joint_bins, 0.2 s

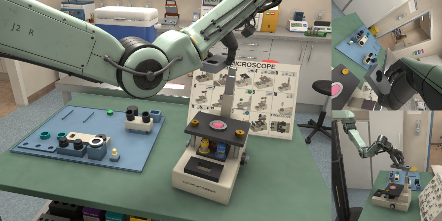R joints 62 57 66 51 -111 -107, 535 -535 352, 42 -24 -87, 51 86 1, 44, tips 20 22 149, 30 84 150, 8 84 150, -13 52 67. Torso joints 743. Camera -233 -367 561, 89 -2 -45, -1 -100 3

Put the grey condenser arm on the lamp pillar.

134 143 94 128 125 99 64 128 128 128 128 128 128 128 128 128 128 128 128 128
